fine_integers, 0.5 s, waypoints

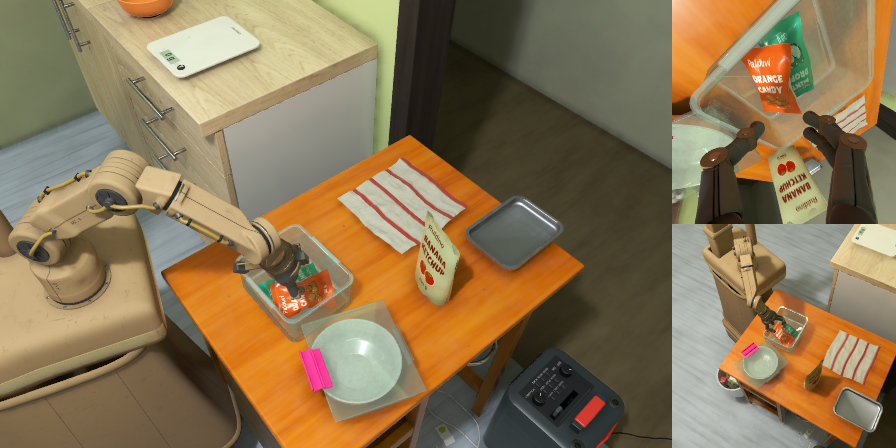R 450 -136 902, 33 26 -91, 24 91 35, 39, tips 0 -27 122, 10 26 123, -10 27 124. Camera 291 -746 1773, 24 61 -76, 93 -37 -1
44986,-13643,90213,4231,27817,4516,3883,0,-2716,12248,967,2562,12345,-967,2653,12357

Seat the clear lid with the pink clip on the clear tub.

43604,-18276,90242,9310,26744,4025,3374,0,-2516,12248,967,2362,12345,-967,2353,12357
